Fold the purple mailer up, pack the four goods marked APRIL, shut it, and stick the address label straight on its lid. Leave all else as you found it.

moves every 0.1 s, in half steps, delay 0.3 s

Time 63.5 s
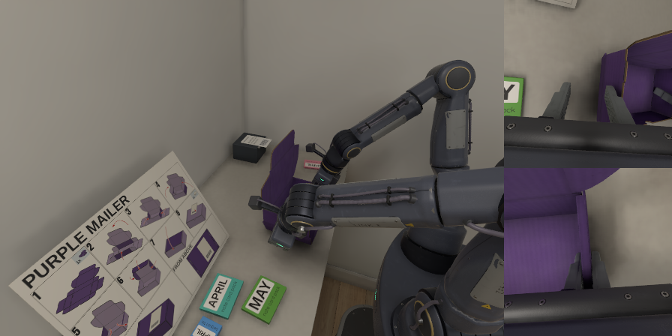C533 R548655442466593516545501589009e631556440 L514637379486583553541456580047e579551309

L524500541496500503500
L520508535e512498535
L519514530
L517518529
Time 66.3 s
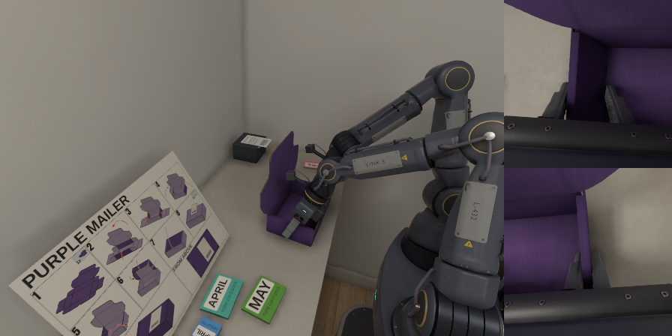C533 R547655441466593517545500589009e631556440 L524654396456590497545525586048e608562363

L495500488497500501490
L500502496497500501490
L500502496496500503491
L500502496495500502491
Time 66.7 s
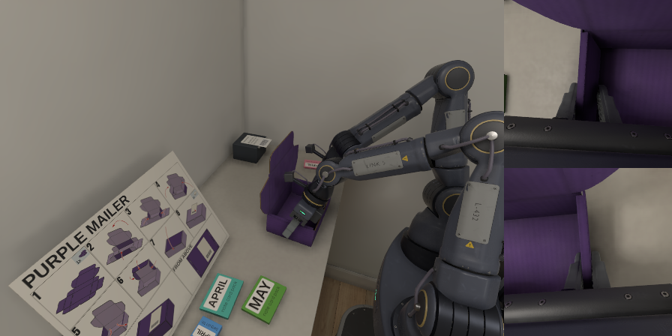C533 R548655441466593517545500589009e630556440 L523654394457590498545523586019e607561362

L500506496491500504500
L500510496487500507500
L500512496482500509500
L500514496478500512500
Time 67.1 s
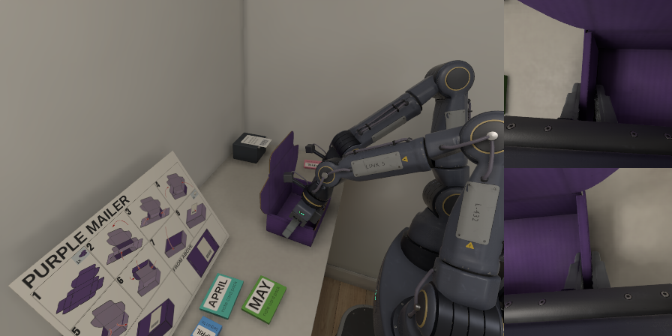C533 R548655441466593517545500589009e630556440 L523654394457591499545522586018e606561361

L499516493475500514490
L499516493473500513490
L499518493474500512490
L499518493477500511490
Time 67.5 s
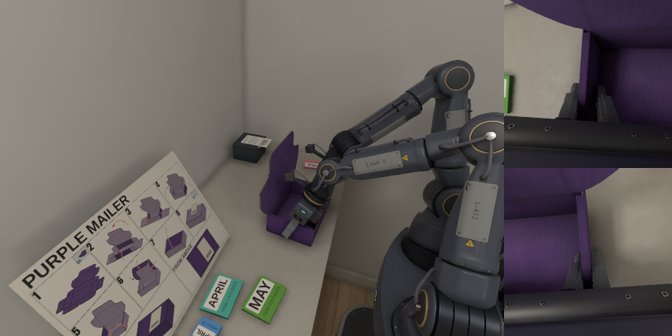C533 R548655441467593517545500589009e630556440 L522654394454588492544531584023e609564366

L501516494483500507490
L500516496489500504490
L502516496492500503490
L502516496495500502490
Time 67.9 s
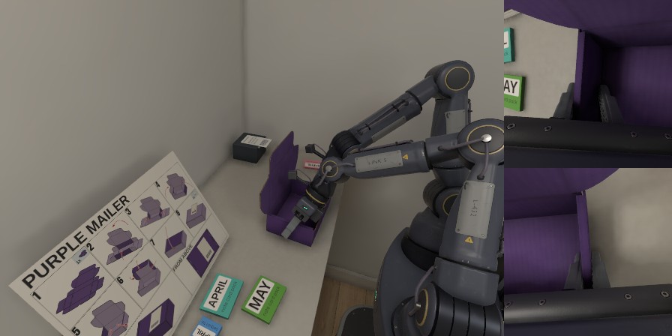C533 R548655441467593517545500589009e630556440 L522654393447583481542545579031e615570372

hold
hold
L500500500500500500500
hold
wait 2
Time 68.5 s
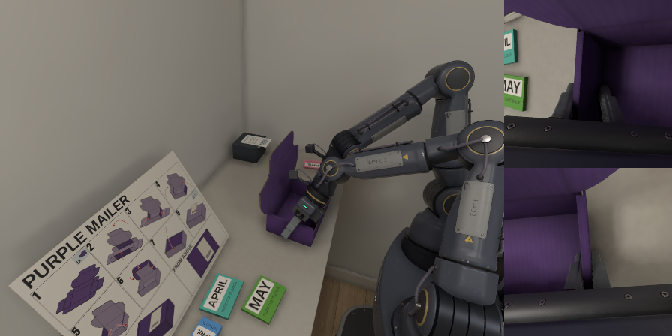C533 R548655441467593517545500589009e630556440 L522654393446582480541546578032e615571373

hold
R501498498500500500500 L501498498500500500500
hold
L501500498497500501490
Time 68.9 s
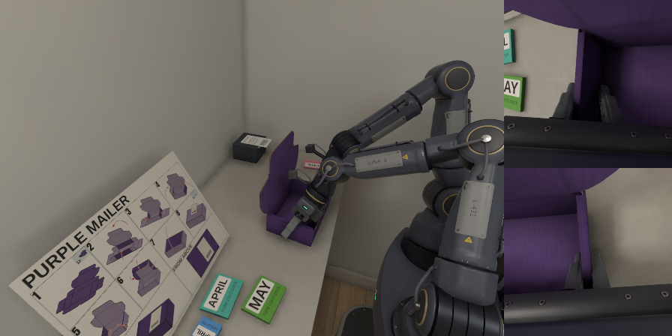C533 R548655442467593517546500589009e630556440 L522654393447583482542544579031e615570371

hold
L501498498500500500500
hold
hold
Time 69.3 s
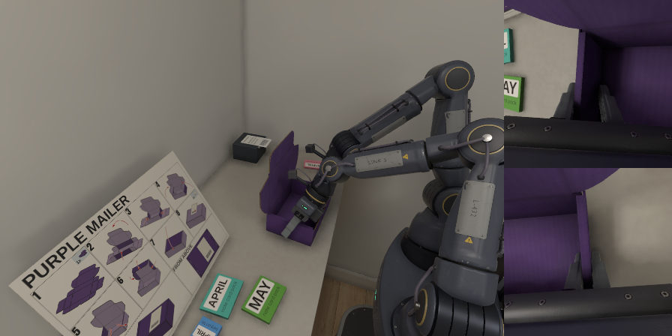C533 R548655442467593517546500589009e630556440 L522654394448584483542542580029e614569370

L499502497496500503490
R501498498500500500513 L499502497496500503513
hold
L502500496
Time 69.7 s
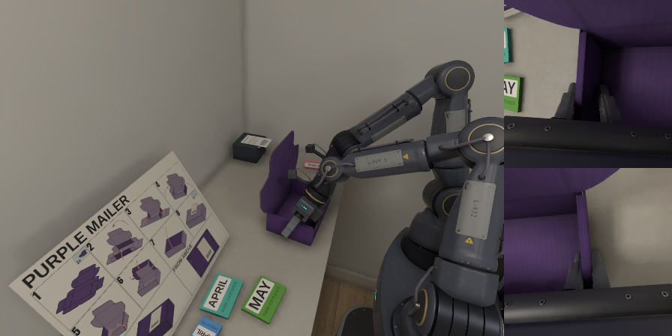C533 R548655442467593517546500589009e630556440 L522653394449585485543540581028e613568369

hold
hold
hold
hold
